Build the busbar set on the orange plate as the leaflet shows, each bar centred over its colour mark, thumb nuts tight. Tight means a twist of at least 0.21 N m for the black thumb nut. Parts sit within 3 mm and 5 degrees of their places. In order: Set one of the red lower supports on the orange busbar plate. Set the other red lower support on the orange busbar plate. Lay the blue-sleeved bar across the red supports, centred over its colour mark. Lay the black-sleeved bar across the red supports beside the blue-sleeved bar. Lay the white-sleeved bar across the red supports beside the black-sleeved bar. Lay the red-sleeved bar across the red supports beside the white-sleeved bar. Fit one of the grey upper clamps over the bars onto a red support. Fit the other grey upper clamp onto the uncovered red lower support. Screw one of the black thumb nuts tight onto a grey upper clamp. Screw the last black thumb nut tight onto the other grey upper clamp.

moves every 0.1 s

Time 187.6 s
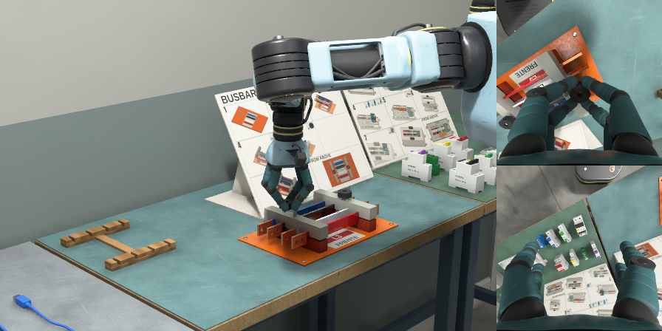C517 R640593729500600500406500466112t519434631i519566631m481566631r481434631e707553695 L522639636500600500403500475004t519510631i519490630m481490630r481510630e516559565

L514495518500470500500
L510500512500479500500
L506506507500488500500
L503508502501494500500
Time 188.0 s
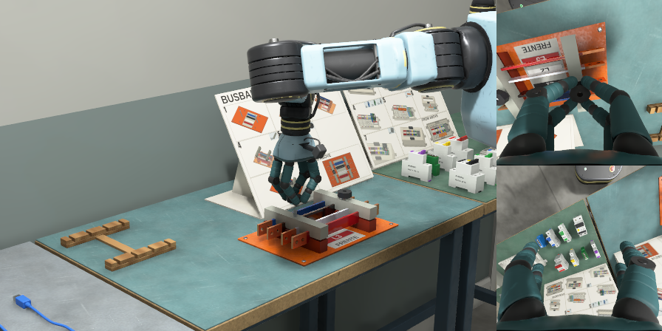C517 R640593729500600500406500466112t519434631i519566631m481566631r481434631e707553695 L526638642500600499416499445004t519510631i519490630m481490630r481510630e514561570

L502507500
hold
L501501499500500500500
hold
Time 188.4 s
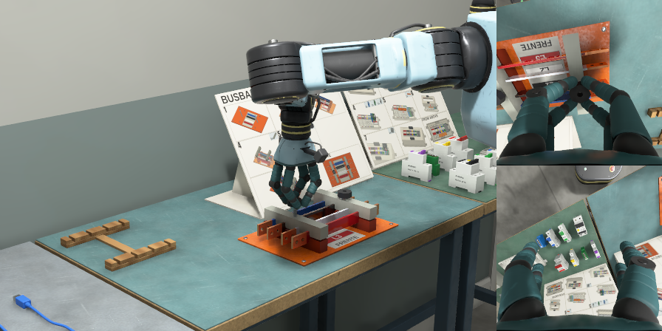C517 R640593729500600500406500467112t519434631i519566631m481566631r481434631e707553695 L526640643500600500418500443004t519510631i519490630m481490630r481510630e514561571

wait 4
L501500500
L502501501
L502503502
L502504501
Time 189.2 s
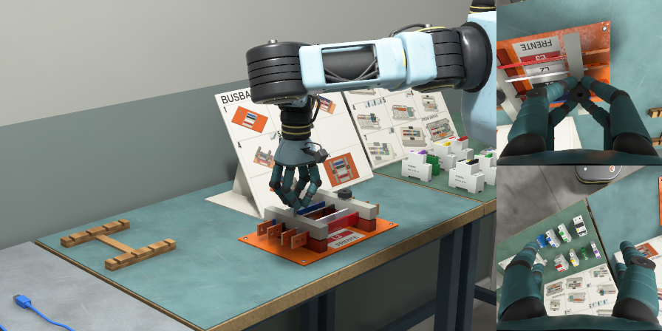C517 R640593729500600500406500467112t519434631i519566631m481566631r481434631e707553695 L526641643500600500417500443004t519510631i519490630m481490630r481510630e514562572

L502505500
L502505499
L501505499
L501505499
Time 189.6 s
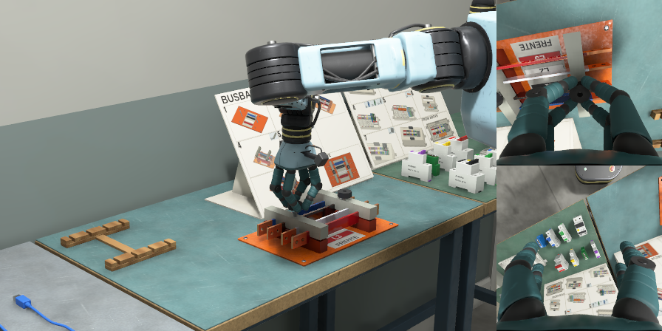C517 R640593729500600500406500466112t519434631i519566631m481566631r481434631e707553695 L527643643500600500418500443004t519510631i519490630m481490630r481510630e514562572

L501505500
L501505500
L501504499
L501503499
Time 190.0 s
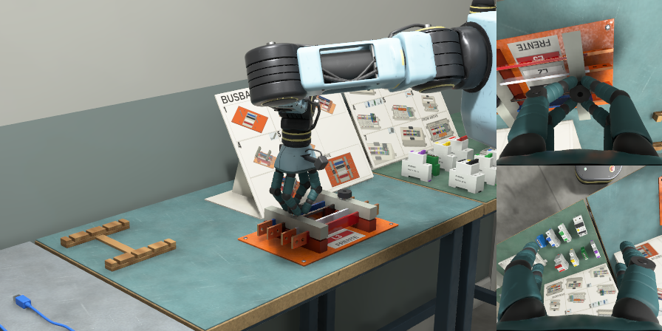C517 R640593729500600500406500467112t519434631i519566631m481566631r481434631e707553695 L527645643500600500418500443004t519510631i519490630m481490630r481510630e514562573

hold
hold
hold
L500501499500508500500
L500501499500518500500
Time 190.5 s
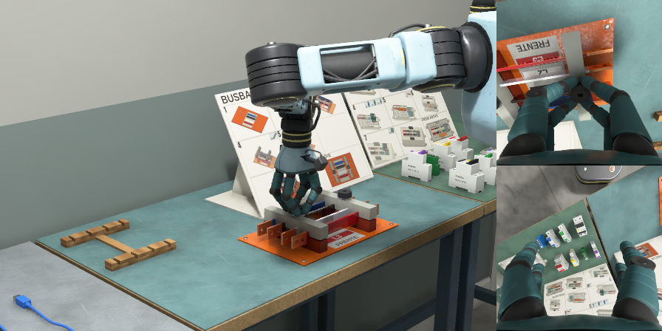C517 R640593729500600500406500467112t519434631i519566631m481566631r481434631e707553695 L527645643500600500416500446004t519510631i519490630m481490630r481510630e514562573

L500501499500536500500
L500501499500553500500
L500501499500565500500
L500500499500571500500
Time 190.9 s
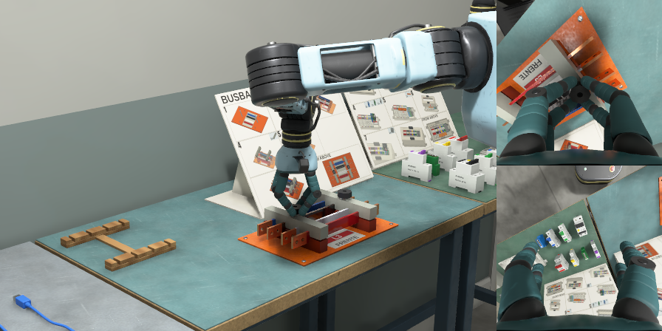C517 R641593729500600500406500467112t519434631i519566631m481566631r481434631e707553695 L527645643500600499401500489004t519509631i519489630m481490630r481510630e514562573

L500500500500573500500
L500500500500573500500
L500500500500573500500
L500500500501573500500
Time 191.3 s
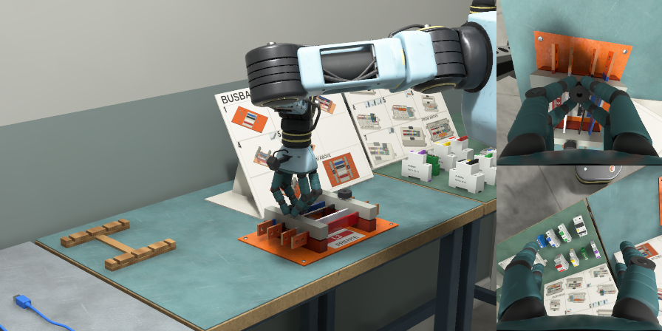C517 R640593729500600500406500466112t519434631i519566631m481566631r481434631e707553695 L526645643500600499422500563004t519509631i519489631m481489630r481510630e514563573

L500500500501573500500
L500500500501573500500
L501500500500573500500
L501500500500573500500
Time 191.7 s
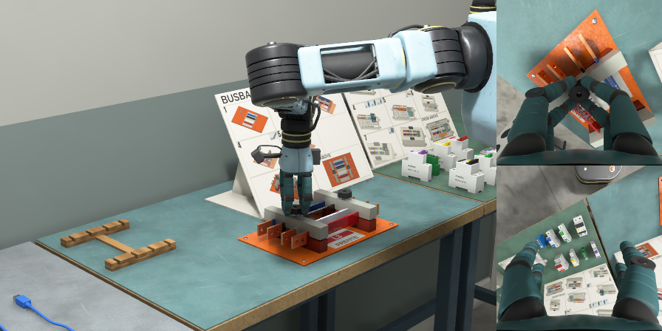C517 R640593729500600500406500466112t519434631i519566631m481566631r481434631e707553695 L526645643500600500501500600005t519509631i519488631m481489630r481510630e514562573

L501500500500573500500
L501500500500573500500
L501500500500573500500
L501500500500573500500
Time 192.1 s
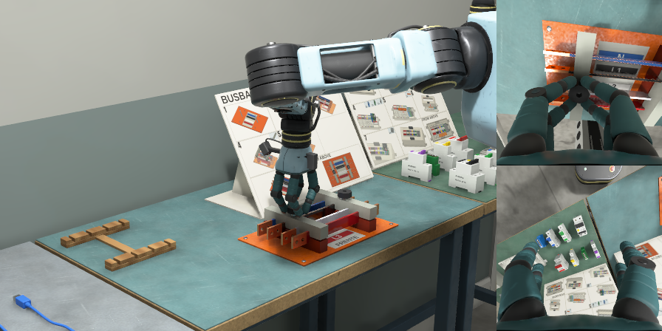C517 R640593729500600500406500466112t519434631i519566631m481566631r481434631e707553695 L526645643500600500572500569005t519509631i519488631m481489630r481510630e514562573

L501500500501572500500
L501500500501572500500
L501500500500572500500
L501500500500573500500
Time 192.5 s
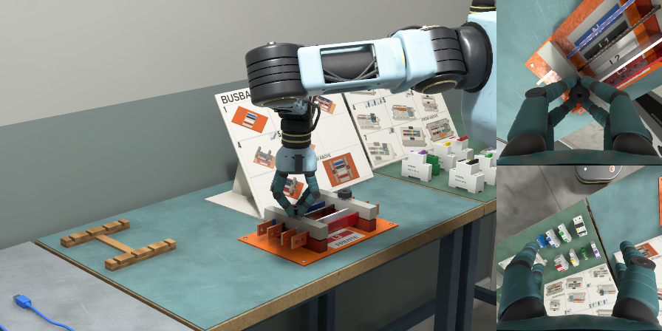C517 R640593729500600500406500467112t519434631i519566631m481566631r481434631e707553695 L526645643500600500600500497005t519510631i519489631m481489630r481510630e514562572

L501500500500573500500
L501500500500573500500
L501500500500573500500
L501500500500573500500
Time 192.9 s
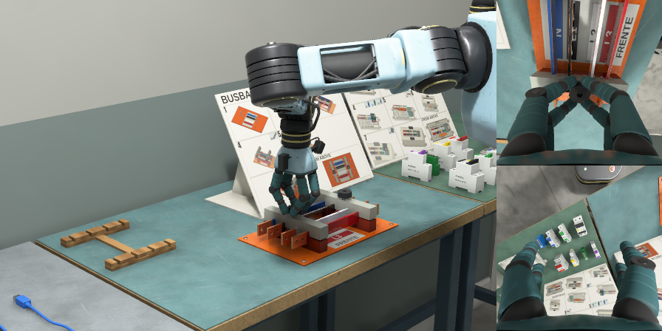C517 R640593729500600500406500467112t519434631i519566631m481566631r481434631e707553695 L526645643500600500575500433005t519510631i519489631m481489630r481510630e514562572

L501500500500573500500
L501500499500569500500
L501500499500550500500
L501500499500529500500
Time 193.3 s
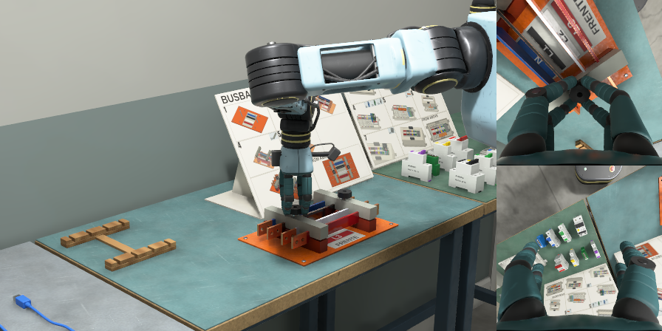C517 R640593729500600500406500467112t519434631i519566631m481566631r481434631e707553695 L526645643500600500505500400005t519510631i519489631m481490630r481510630e514562572

hold
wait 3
Lt500501500i500499500m500499500r500501500
Lt500504501i500497501m500496501r500504501
Lt500507501i500494501m500493501r500507501
